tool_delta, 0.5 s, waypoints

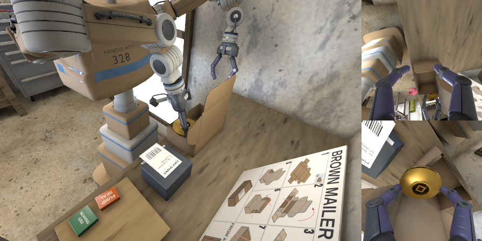R 45 398 442, 30 95 2, -8 0 100, 82, tips 0 -52 146, 0 47 147. L 206 342 704, -6 96 -26, 74 -14 -66, 52, tips 0 35 146, 0 -34 147. Base. Camera 1357, 4 65 76, 100 -7 0

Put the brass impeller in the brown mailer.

R434569542500499501486t500532496i500456488 L500500500500499500501t500500500i500500500 B500500500
